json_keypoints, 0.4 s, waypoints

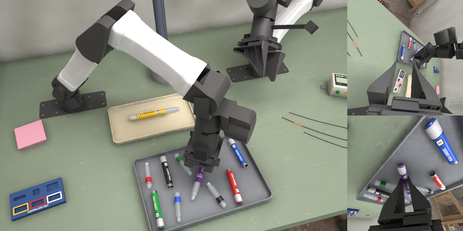R 356 23 24, 24 -14 -96, 53 85 1, 14. L 240 216 169, 72 -37 -59, 3 -83 56, 40. Camera 731 -139 714, -61 14 -78, 24 97 -1
{"right": {"points": [328.2, 39.2, 139.7, 347.4, 8.3, 24.1, 365.5, 37.6, 24.4]}, "left": {"points": [153.5, 259.6, 239.5, 241.1, 190.5, 185.9, 239.2, 240.5, 152.3]}}

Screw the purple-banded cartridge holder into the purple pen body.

{"right": {"points": [328.3, 39.0, 135.0, 350.3, 12.5, 19.5, 363.1, 33.3, 19.7]}, "left": {"points": [153.4, 259.5, 239.4, 241.1, 190.5, 185.9, 239.2, 240.5, 152.3]}}
